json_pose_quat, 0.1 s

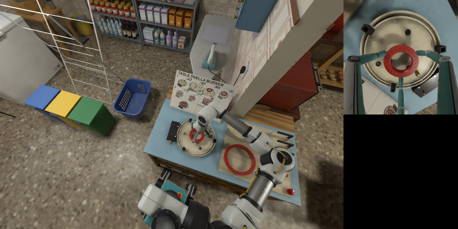R 484 29 874, -1 0 -100, -45 89 1, 97, tips 0 -53 199, 48 28 199, -48 29 199. Base. Camera 109 26 1798, 42 23 -88, 47 -88 0
{"arm": {"position": [0.484, 0.029, 0.874], "rotation": [0.004, 0.233, -0.973, -0.003], "gripper": 0.097, "thumb": [0.000, -0.053, 0.199], "index": [0.048, 0.028, 0.199], "middle": [-0.048, 0.029, 0.199]}, "base": [0.000, 0.000, 0.000]}

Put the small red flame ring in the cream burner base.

{"arm": {"position": [0.484, 0.029, 0.871], "rotation": [0.004, 0.233, -0.973, -0.004], "gripper": 0.082, "thumb": [0.000, -0.036, 0.198], "index": [0.022, 0.014, 0.196], "middle": [-0.023, 0.015, 0.196]}}
